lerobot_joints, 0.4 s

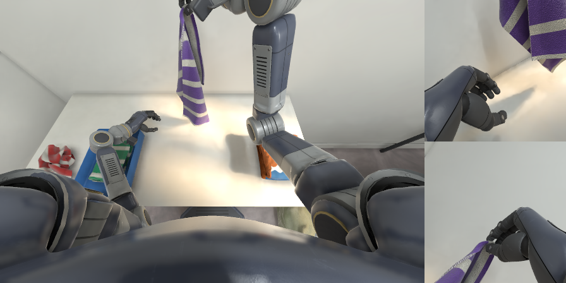R joints -11 65 -12 99 24 -80 3, 554 62 517, 54 44 -72, 56 46 69, 0, tips 17 39 125, 23 54 126, 4 51 126, -13 47 122, -28 49 109. L joints 81 9 -50 96 65 -67 -47, 491 268 105, 34 -40 -85, -87 21 -45, 32, tips 15 -24 125, 21 -70 125, 4 -70 126, -13 -71 122, -27 -72 109. Torso joints 624. Base. Head 0 62. Camera 98 1 666, 47 0 -88, 0 -100 0
{"right_j1.pos": -11.5, "right_j2.pos": 64.9, "right_j3.pos": -11.5, "right_j4.pos": 99.3, "right_j5.pos": 24.3, "right_j6.pos": -80.0, "right_j7.pos": 2.8, "right_grip.pos": 0, "right_thumb_x.pos": 16.9, "right_thumb_y.pos": 39.1, "right_thumb_z.pos": 125.4, "right_index_x.pos": 22.8, "right_index_y.pos": 54.3, "right_index_z.pos": 126.4, "right_middle_x.pos": 3.8, "right_middle_y.pos": 50.6, "right_middle_z.pos": 126.0, "right_ring_x.pos": -12.6, "right_ring_y.pos": 46.6, "right_ring_z.pos": 121.9, "right_little_x.pos": -27.5, "right_little_y.pos": 49.3, "right_little_z.pos": 109.4, "left_j1.pos": 80.7, "left_j2.pos": 9.4, "left_j3.pos": -50.4, "left_j4.pos": 95.8, "left_j5.pos": 64.9, "left_j6.pos": -67.4, "left_j7.pos": -47.2, "left_grip.pos": 33, "left_thumb_x.pos": 15.1, "left_thumb_y.pos": -23.6, "left_thumb_z.pos": 124.6, "left_index_x.pos": 21.0, "left_index_y.pos": -70.4, "left_index_z.pos": 125.2, "left_middle_x.pos": 3.8, "left_middle_y.pos": -69.9, "left_middle_z.pos": 125.6, "left_ring_x.pos": -12.8, "left_ring_y.pos": -70.6, "left_ring_z.pos": 121.7, "left_little_x.pos": -27.4, "left_little_y.pos": -72.5, "left_little_z.pos": 109.0, "t1.pos": 624.1, "forward.pos": 0.0, "left.pos": 0.0, "turn_left.pos": 0.0, "pan.pos": -0.1, "tilt.pos": 61.9}

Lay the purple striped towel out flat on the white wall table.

{"right_j1.pos": -9.4, "right_j2.pos": 65.7, "right_j3.pos": -9.1, "right_j4.pos": 98.2, "right_j5.pos": 32.5, "right_j6.pos": -81.9, "right_j7.pos": -1.8, "right_grip.pos": 0, "right_thumb_x.pos": 17.4, "right_thumb_y.pos": 60.8, "right_thumb_z.pos": 117.0, "right_index_x.pos": 20.5, "right_index_y.pos": 41.1, "right_index_z.pos": 121.2, "right_middle_x.pos": 4.5, "right_middle_y.pos": 44.1, "right_middle_z.pos": 122.6, "right_ring_x.pos": -12.6, "right_ring_y.pos": 46.5, "right_ring_z.pos": 121.9, "right_little_x.pos": -27.5, "right_little_y.pos": 49.8, "right_little_z.pos": 109.4, "left_j1.pos": 79.9, "left_j2.pos": 11.1, "left_j3.pos": -49.8, "left_j4.pos": 96.8, "left_j5.pos": 63.9, "left_j6.pos": -70.3, "left_j7.pos": -36.5, "left_grip.pos": 33, "left_thumb_x.pos": 15.2, "left_thumb_y.pos": -23.4, "left_thumb_z.pos": 124.7, "left_index_x.pos": 21.0, "left_index_y.pos": -69.8, "left_index_z.pos": 125.8, "left_middle_x.pos": 3.9, "left_middle_y.pos": -70.0, "left_middle_z.pos": 125.6, "left_ring_x.pos": -12.8, "left_ring_y.pos": -70.6, "left_ring_z.pos": 121.7, "left_little_x.pos": -27.3, "left_little_y.pos": -72.7, "left_little_z.pos": 109.0, "t1.pos": 624.1, "forward.pos": 0.0, "left.pos": 0.0, "turn_left.pos": 0.0, "pan.pos": -0.1, "tilt.pos": 61.9}
